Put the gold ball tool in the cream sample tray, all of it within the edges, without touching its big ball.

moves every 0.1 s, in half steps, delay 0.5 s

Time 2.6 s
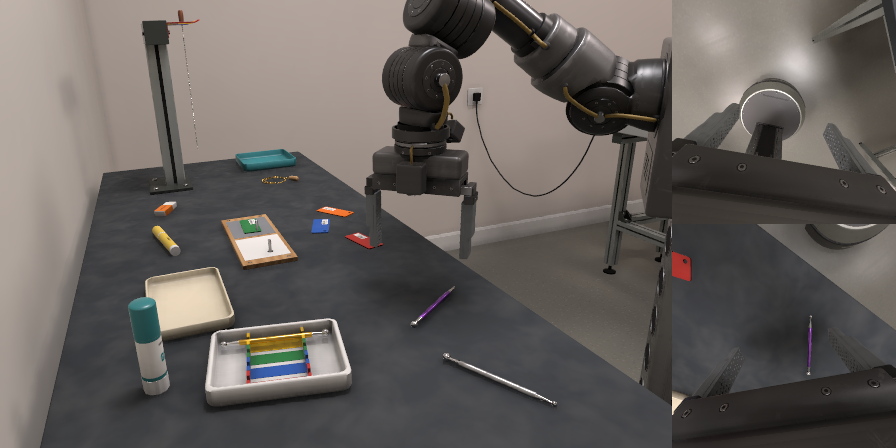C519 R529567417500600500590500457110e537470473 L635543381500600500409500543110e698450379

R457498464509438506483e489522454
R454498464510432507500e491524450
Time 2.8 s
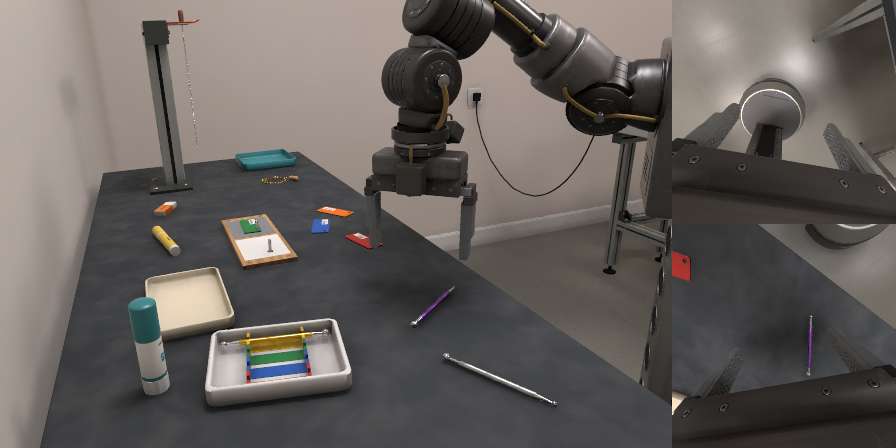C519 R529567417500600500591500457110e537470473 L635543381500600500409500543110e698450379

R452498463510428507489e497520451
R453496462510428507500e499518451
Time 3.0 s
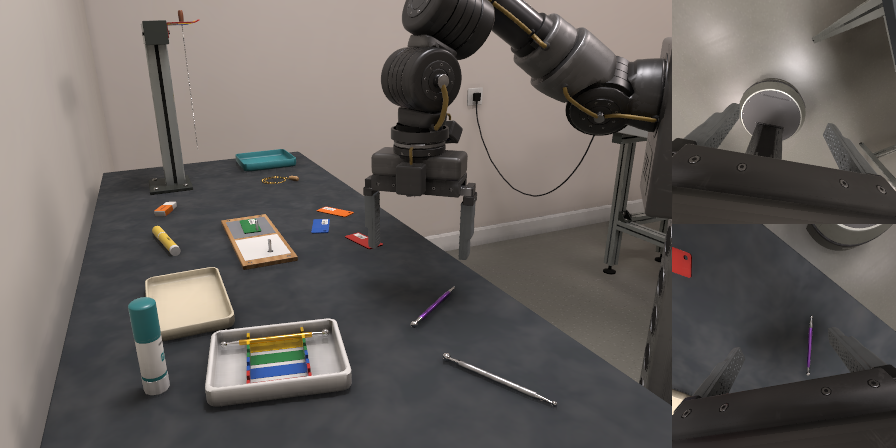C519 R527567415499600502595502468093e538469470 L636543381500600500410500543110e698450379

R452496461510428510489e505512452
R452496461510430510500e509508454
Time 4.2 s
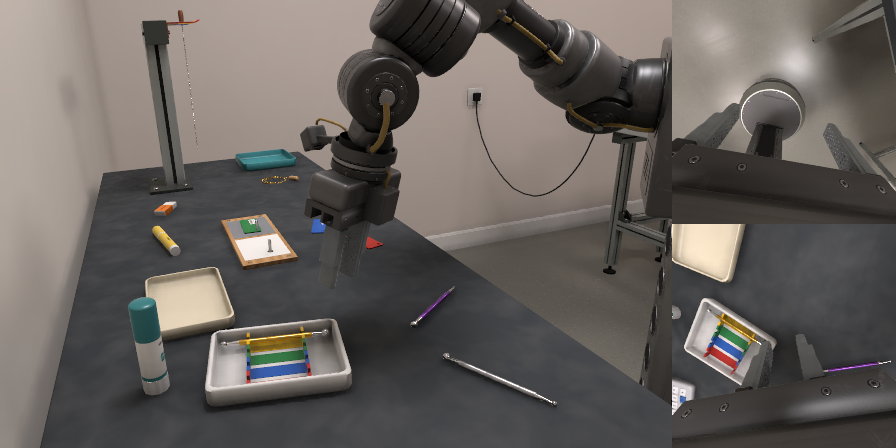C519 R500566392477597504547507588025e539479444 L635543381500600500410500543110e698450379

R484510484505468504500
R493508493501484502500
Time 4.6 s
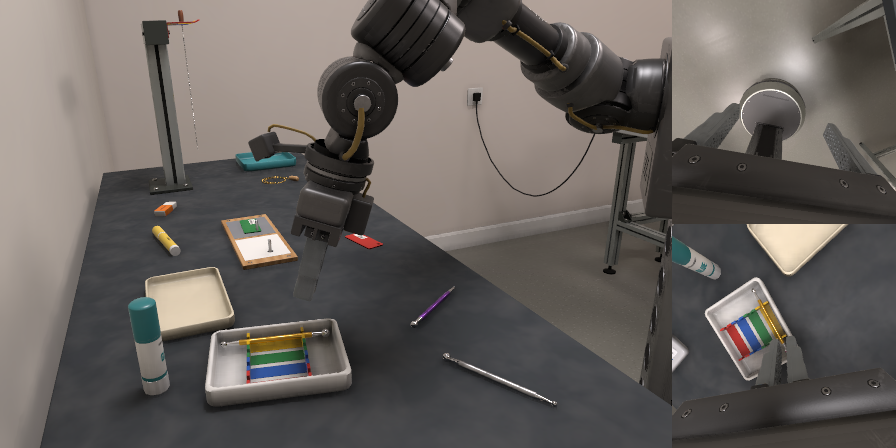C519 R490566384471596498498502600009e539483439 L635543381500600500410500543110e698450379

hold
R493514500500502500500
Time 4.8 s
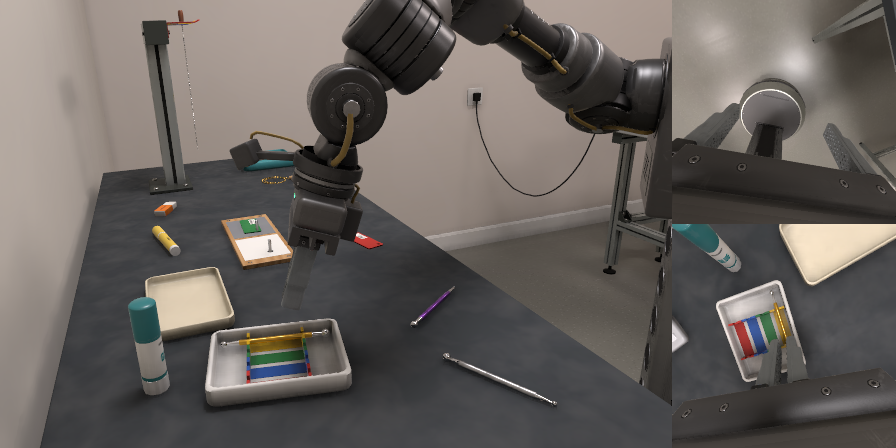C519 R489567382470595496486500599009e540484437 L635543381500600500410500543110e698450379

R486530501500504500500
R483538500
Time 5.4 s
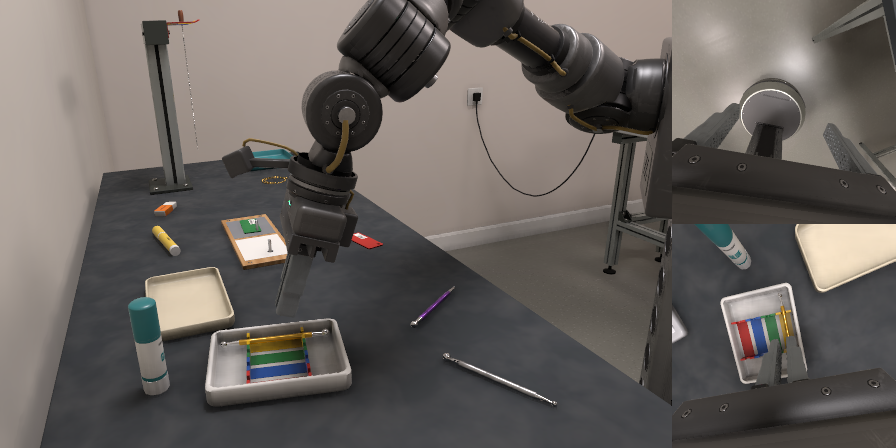C519 R487569381470595495484500599009e539486437 L636543381500600500410500543110e698450379

R498514501
R500512500
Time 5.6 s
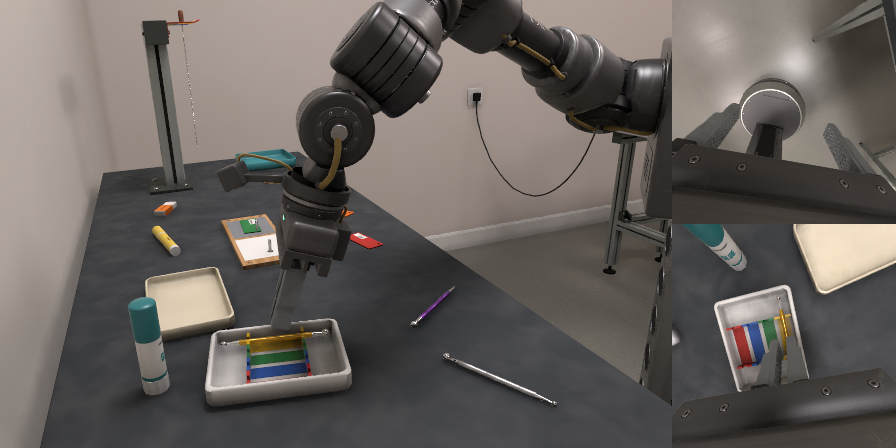C519 R486573381470595495485500599009e538488436 L635543381500600500410500543110e698450379

hold
hold
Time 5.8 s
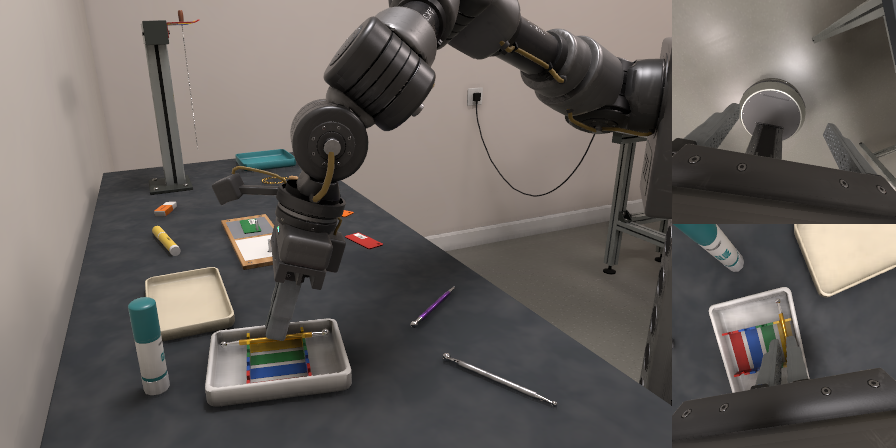C519 R485575381470595495485500599009e537489436 L635543381500600500410500543110e698450379

R500498500500500500491
hold
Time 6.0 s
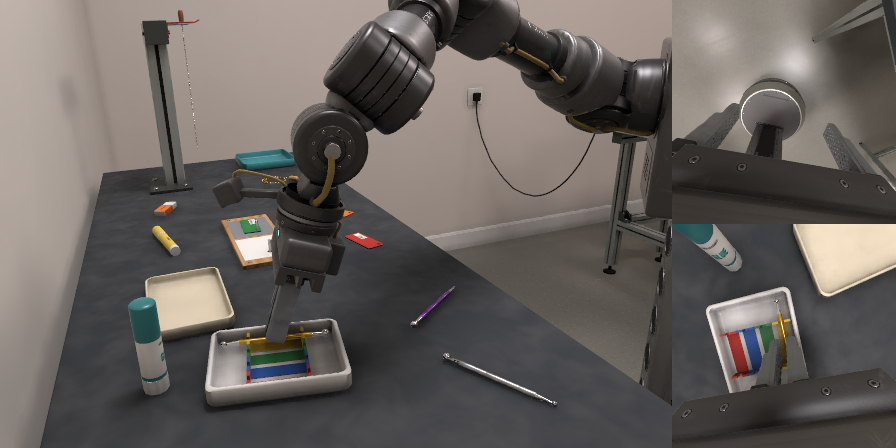C519 R485576382470595495485500599009e537490436 L636543381500600500410500543110e698450379

hold
hold
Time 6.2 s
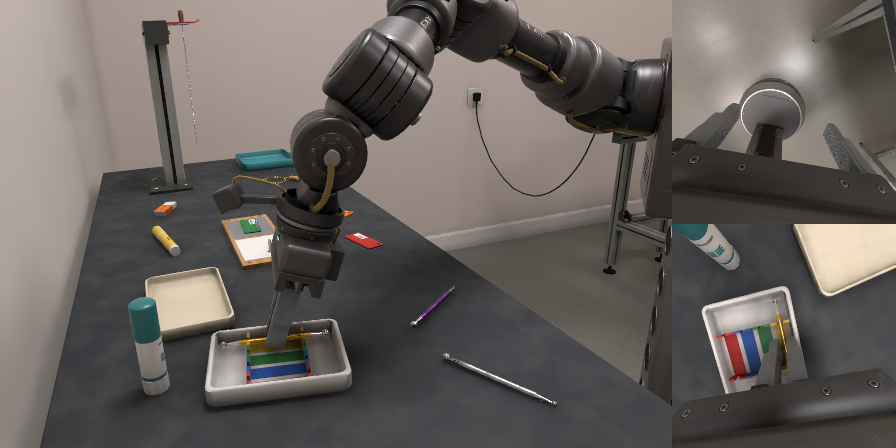C519 R485578382470595495485500599009e537490436 L635543381500600500410500543110e698450379

hold
hold
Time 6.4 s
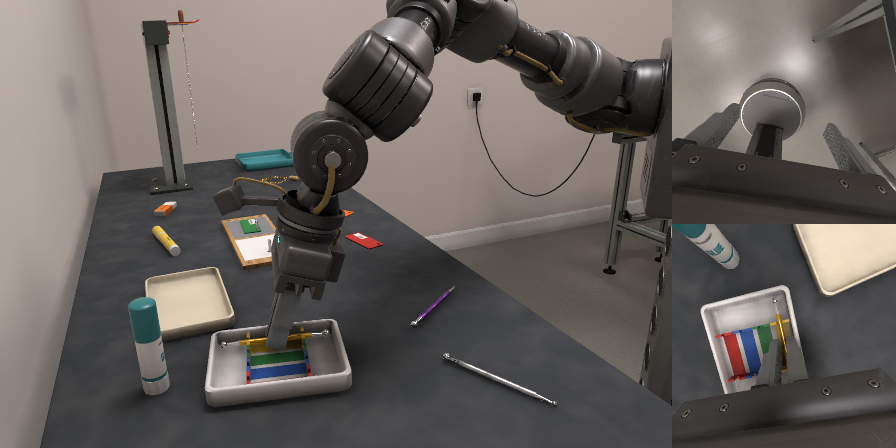C519 R485578382470595495485500599009e537490436 L635543381500600500410500543110e698450379

R500474503
R496450505498504501500
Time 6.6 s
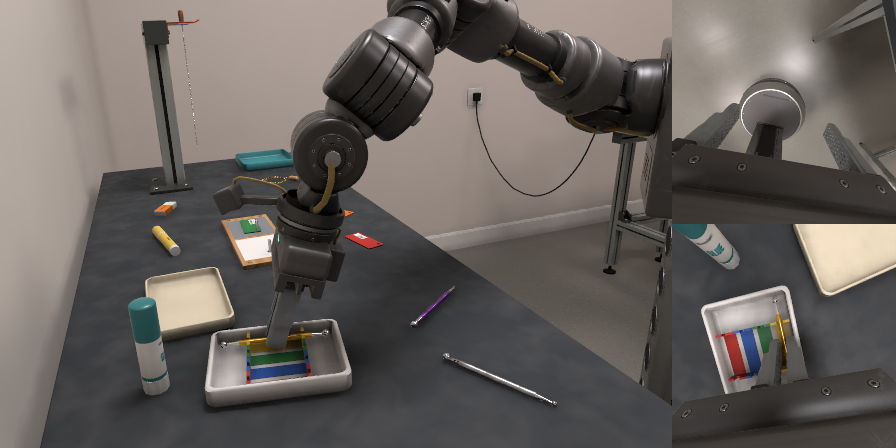C519 R485578382470595495485500599005e537490435 L635543381500600500410500543110e698450379

R487436512495518504500
R479442522492532503500
R468454531492538503500
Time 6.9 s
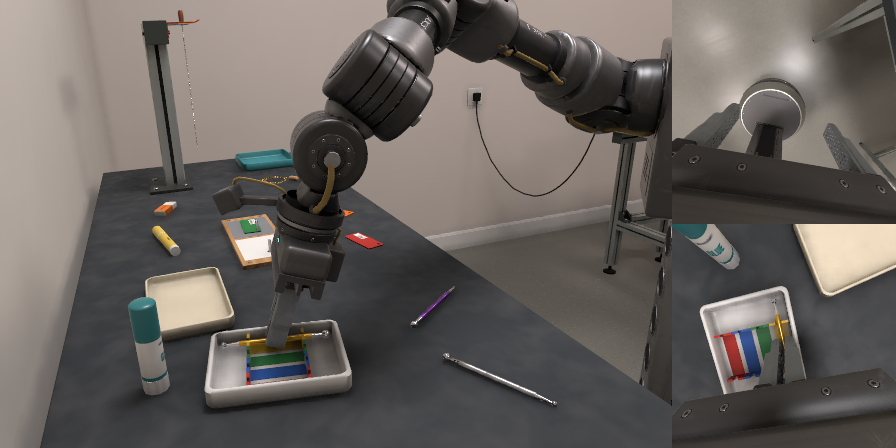C519 R485578381470595495485500599005e537490435 L635543381500600500410500543110e698450379

R459464539491540504500
R452474547491540504500
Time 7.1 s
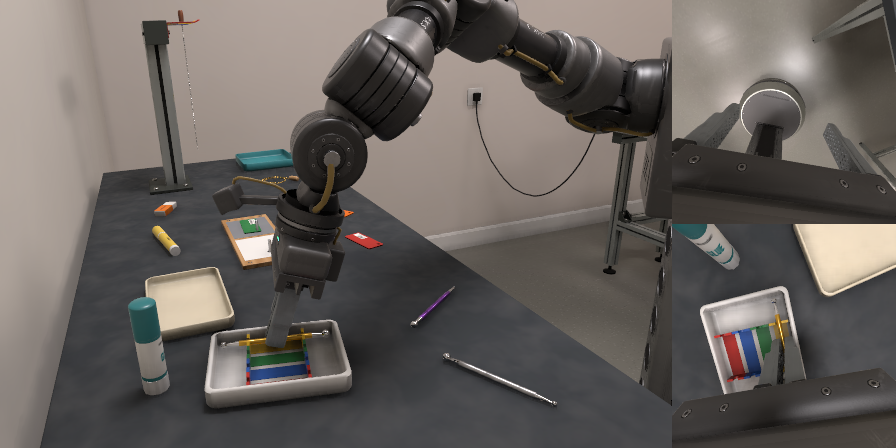C519 R484575382470595495485500599005e538488436 L635544381500600500410500543110e698450379

R447480553489540505500
R444490555491540504500
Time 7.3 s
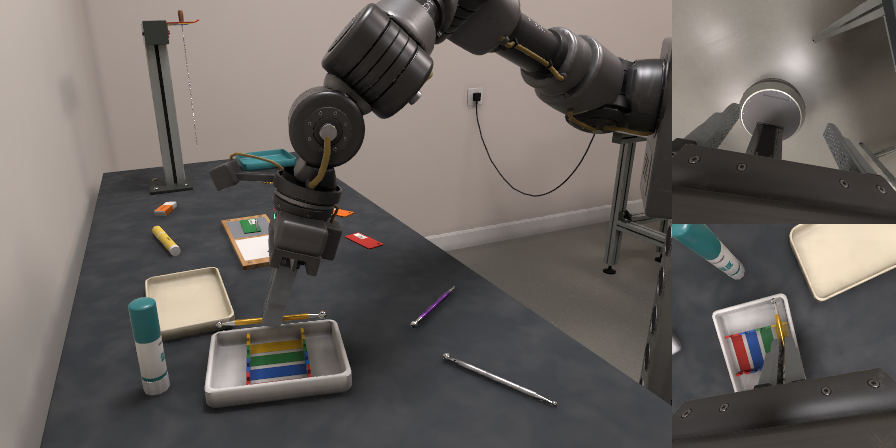C519 R483568383468595496493502600005e538485438 L636543381500600500410500543110e698450379

R442498556491540504500
R444508555491540504500
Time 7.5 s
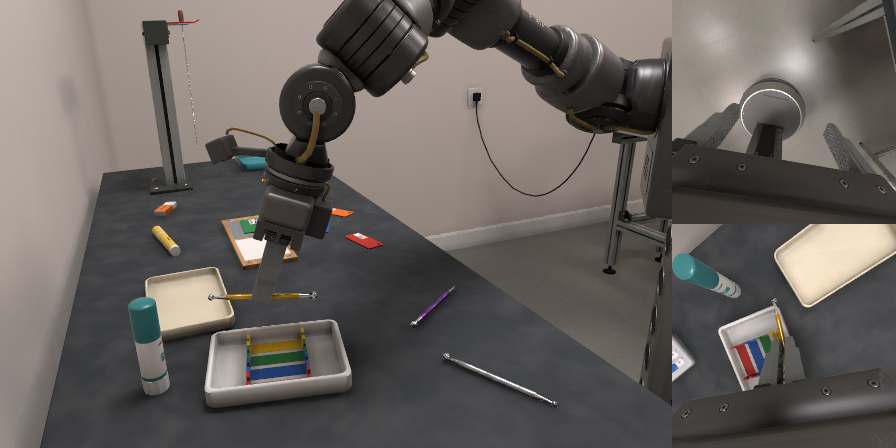C519 R478563387466594498510506599005e538485439 L635543381500600500410500543110e698450379

R449514552491540504500
R455522544491540504500
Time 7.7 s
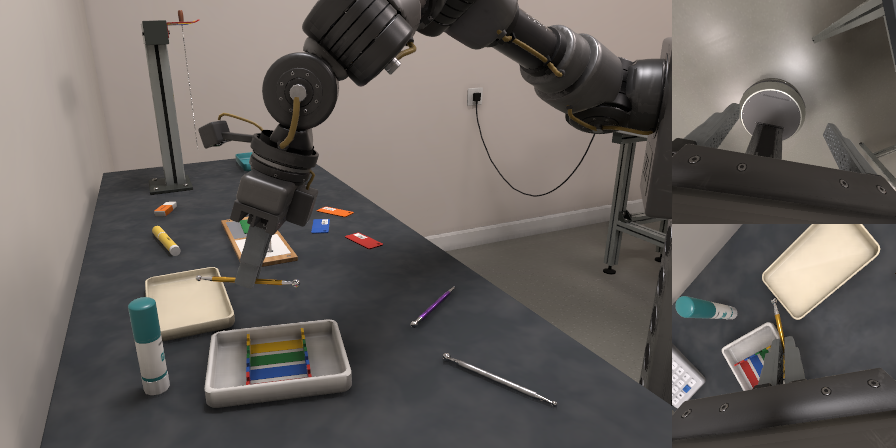C519 R474562391465594498520509598005e537485441 L635543381500600500410500543110e698450379

R464526536489540505500
R474530526491538504500
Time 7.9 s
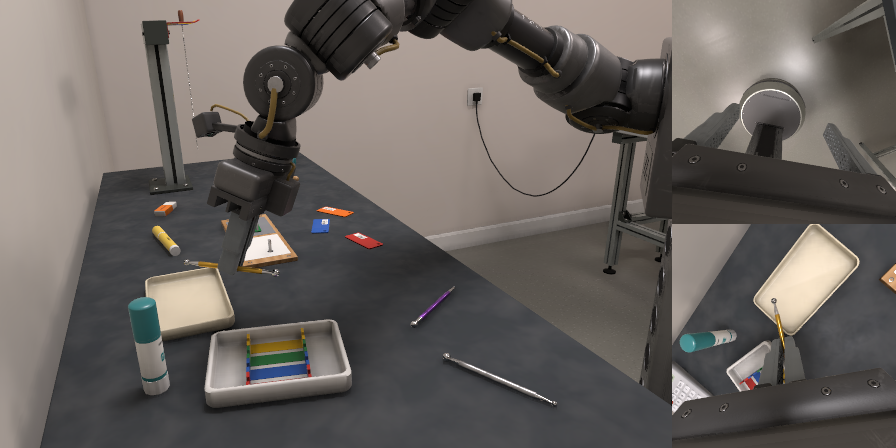C519 R468561397464593500533513593005e535487443 L635543381500600500410500543110e698450379

R482530520492534503500
R490530510495524504500
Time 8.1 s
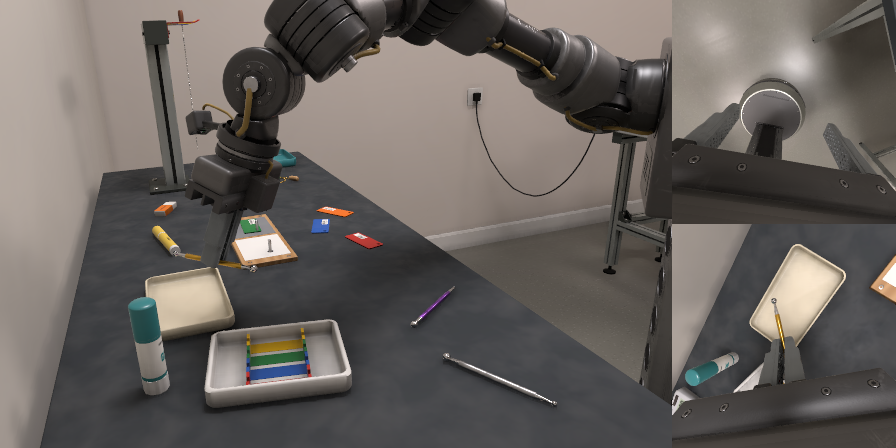C519 R463562402463593502546516587005e533490444 L635543381500600500410500543110e698450379

R495530506495516504500
R500520503497508502500
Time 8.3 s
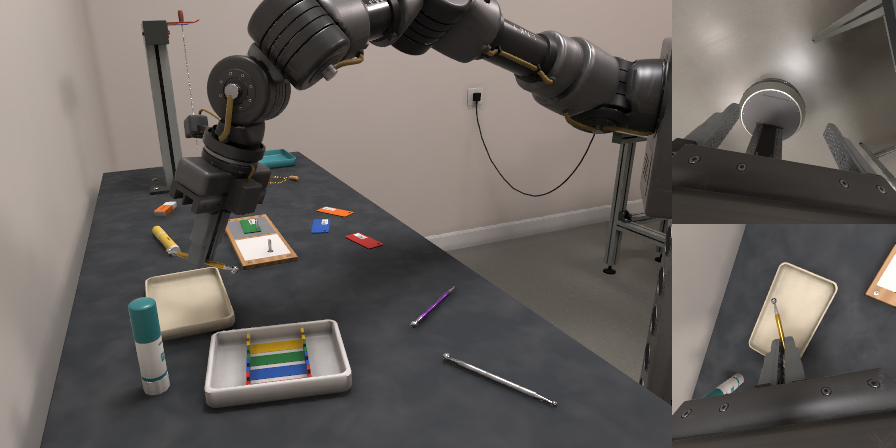C519 R458564406462593504557520579005e532493444 L635543381500600500410500543110e698450379

R500508503
hold
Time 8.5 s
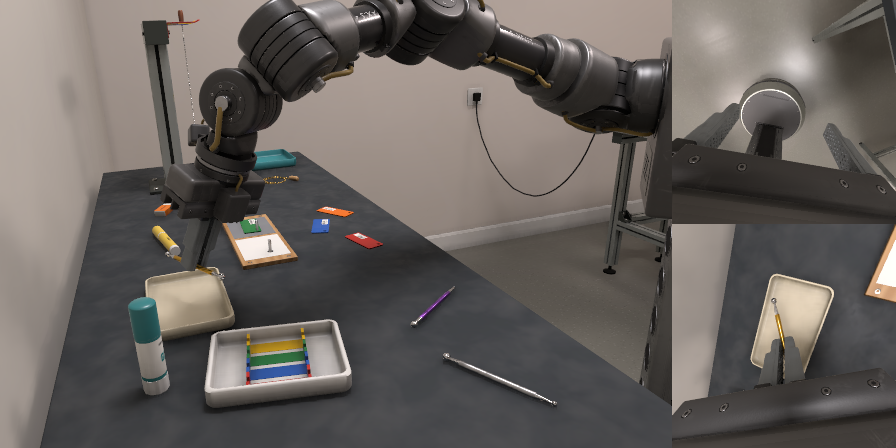C519 R456567409462592506567523570005e531496443 L635543381500600500410500543110e698450379

hold
hold
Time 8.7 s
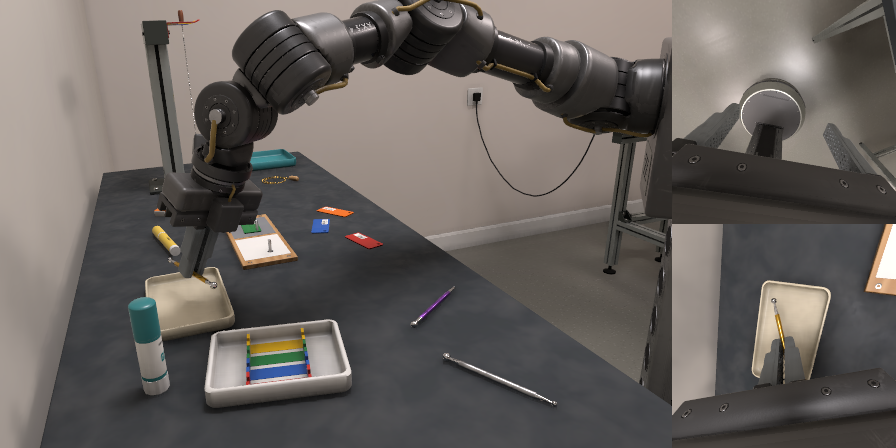C519 R455570410461592508572525565005e530498443 L635543381500600500410500543110e698450379

R500512500
R500526500
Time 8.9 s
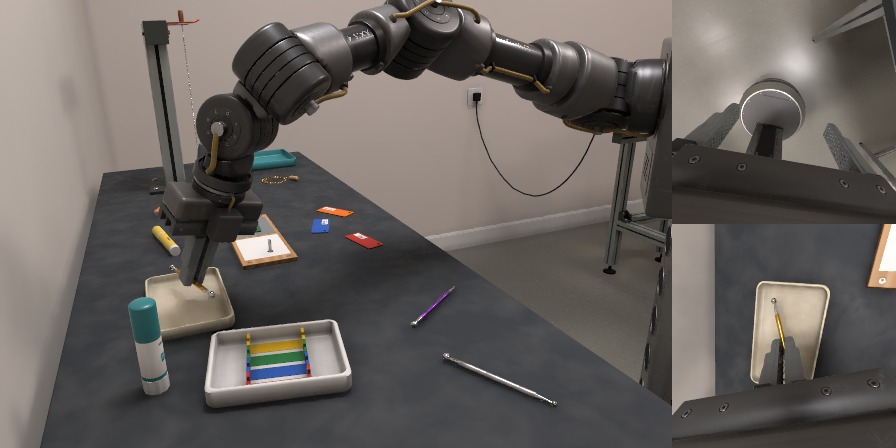C519 R455572410461592508574526562005e530498444 L635543381500600500410500543110e698450379

R500526500
R502518499500500500511
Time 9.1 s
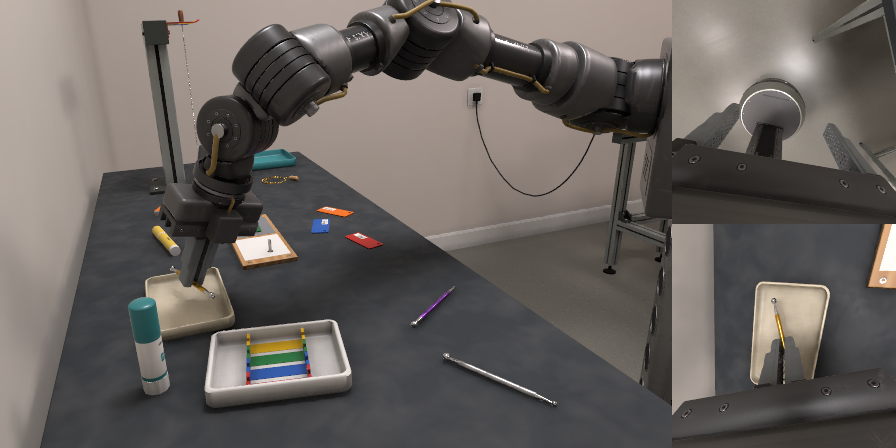C519 R455572410461592508574526563005e530498444 L635543381500600500410500543110e698450379

hold
hold
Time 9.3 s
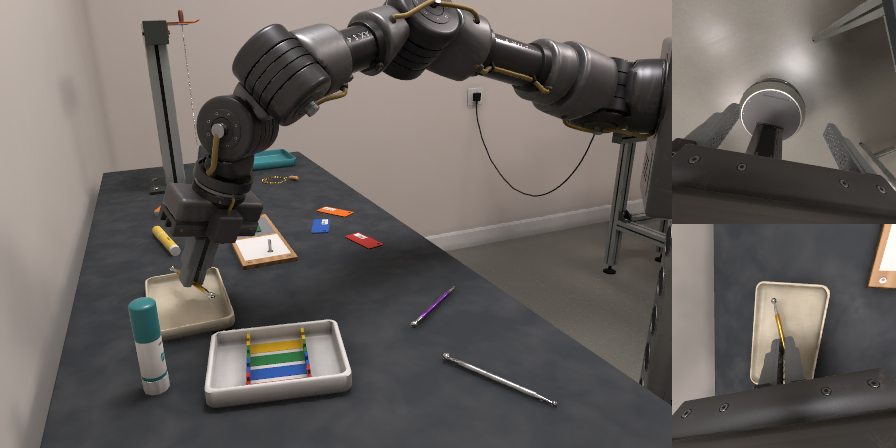C519 R455574410461592508573526563005e529499444 L635543381500600500410500543110e698450379

R500498500
R500496500
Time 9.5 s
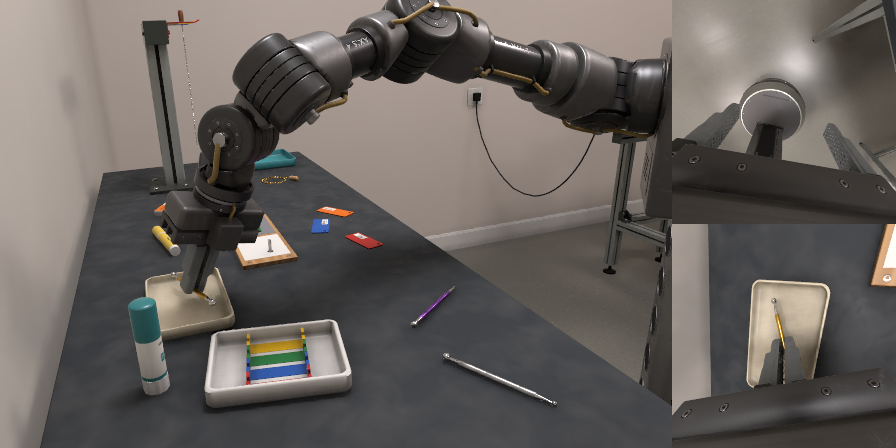C519 R454576410461592508574526563005e529500444 L635543381500600500410500543110e698450379

R500480500
R503458498500500500540
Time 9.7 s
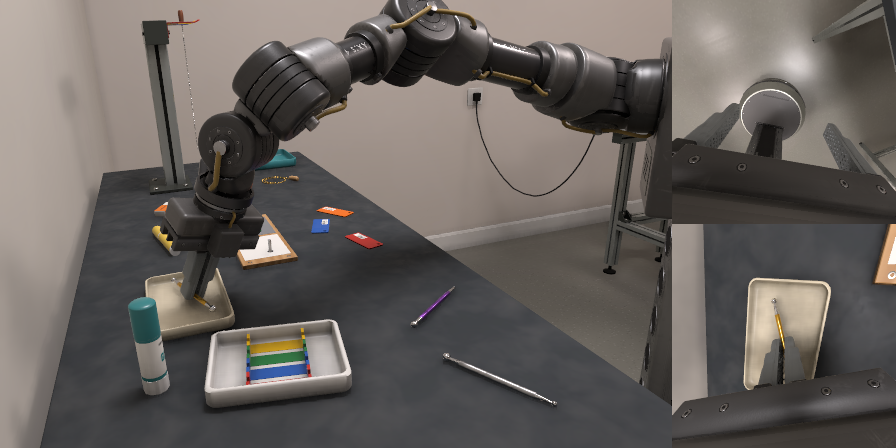C519 R455577410461592508574526563013e529501444 L635543381500600500410500543110e698450379

R510432497500500500540
R518414497500502500540
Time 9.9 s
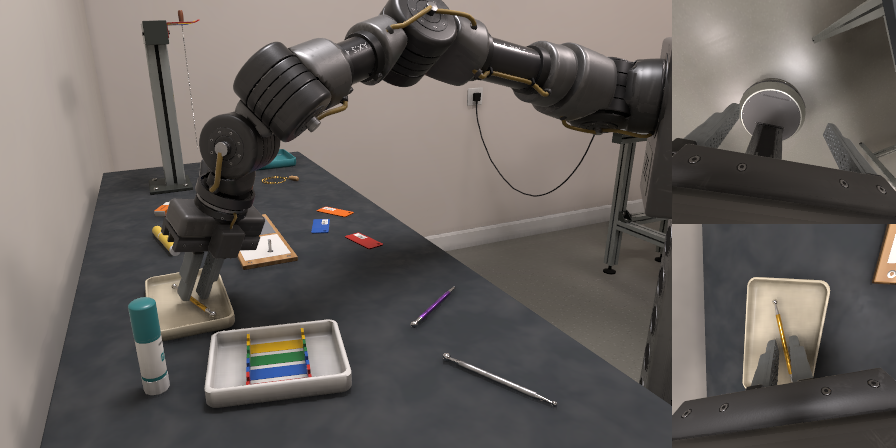C519 R455577410461592508574526563016e529501444 L635543381500600500410500543110e698450379

R524408495500502500540e518454502
R528412495500500500540
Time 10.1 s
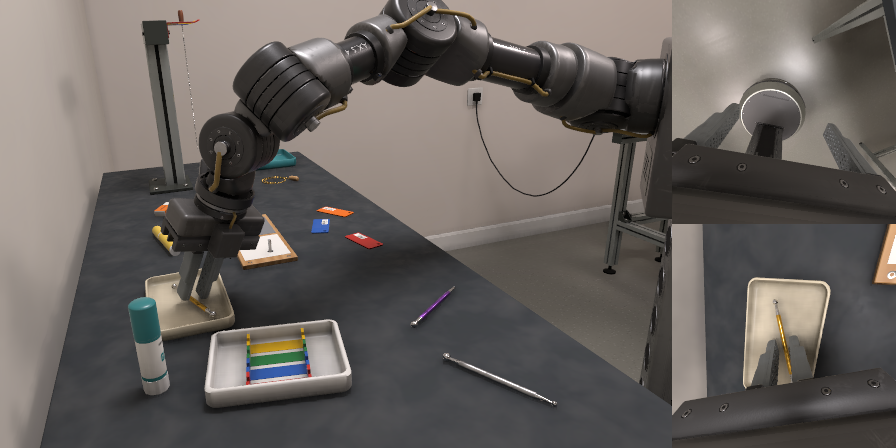C519 R455576410461592508574526563016e529500444 L635543381500600500410500543110e698450379

R524432495502500499537
R518452497
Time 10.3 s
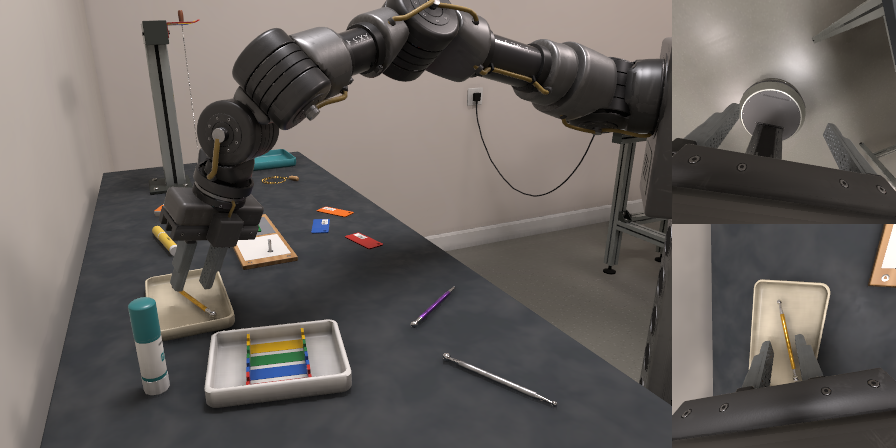C519 R455570410461592507573526563044e530497444 L635543381500600500410500543110e698450379

R510476497
R504492499500500500500
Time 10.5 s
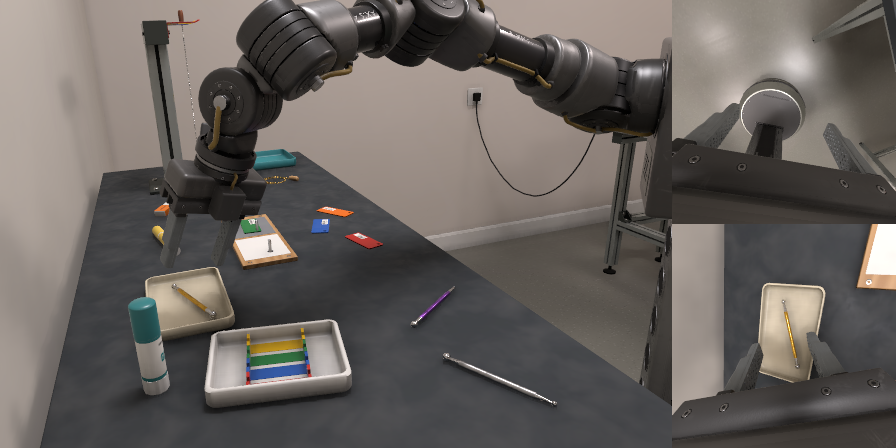C519 R458560409461592507574526562073e532492444 L635543381500600500410500543110e698450379

hold
hold
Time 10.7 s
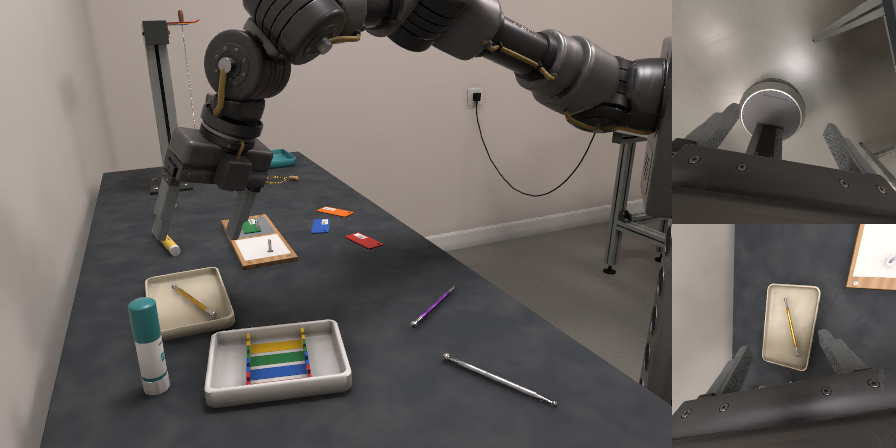C519 R460553409461592507574526562102e534487444 L635543381500600500410500543110e698450379

hold
hold
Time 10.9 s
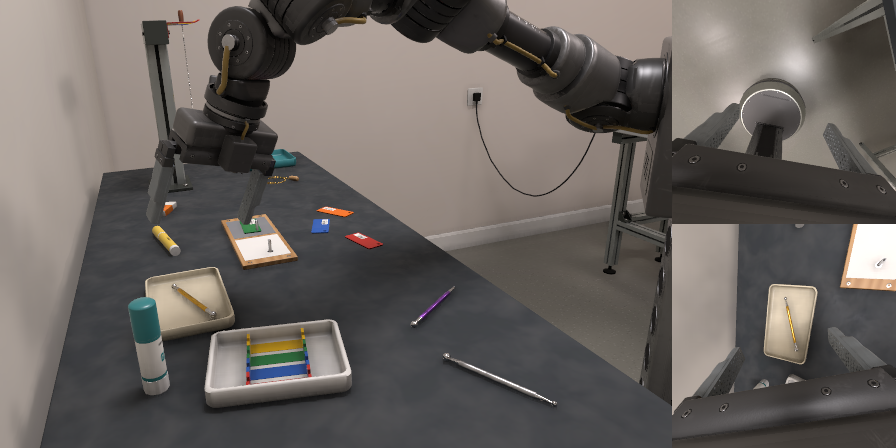C519 R461550408461592508574526562110e535486444 L636543381500600500410500543110e698450379

hold
hold
